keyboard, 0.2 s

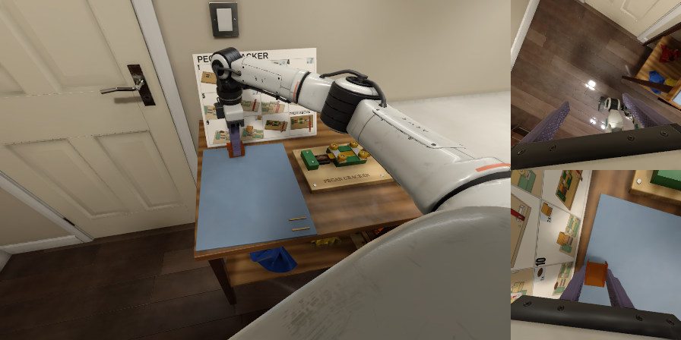R -68 412 507, 0 100 0, 25 0 -97, 46. L -440 255 -12, 0 100 0, 66 0 76, 128. Base. Head -29 46. Camera 446, 0 72 70, 100 0 0

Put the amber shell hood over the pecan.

R> d1 r14 x6
